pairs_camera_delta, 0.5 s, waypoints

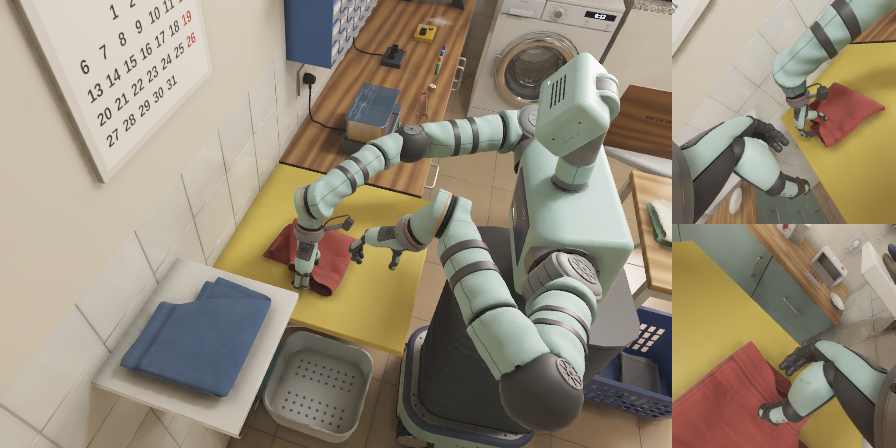R -61 119 1083, 6 46 88, -38 83 -41, 51, tips 13 8 104, 18 71 105, 4 71 105. L 78 71 884, -5 66 75, 95 26 -16, 50, tips 13 -8 105, 18 -71 105, 4 -71 105. Base. Camera 1810, 4 -66 -75

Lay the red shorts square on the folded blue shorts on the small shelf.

R: position x=-20 y=+33 z=-40 rotation rx=-18.5 ry=-6.5 rz=+4.5 grip=+1 thumb thumb_x=+0 thumb_y=+0 thumb_z=+0 index index_x=+0 index_y=+0 index_z=+0 middle middle_x=+0 middle_y=+1 middle_z=+1 | L: position x=+0 y=+0 z=+0 rotation rx=-0.1 ry=+0.0 rz=+0.0 thumb thumb_x=+0 thumb_y=+1 thumb_z=+0 index index_x=+0 index_y=+0 index_z=+0 middle middle_x=+0 middle_y=+1 middle_z=+0
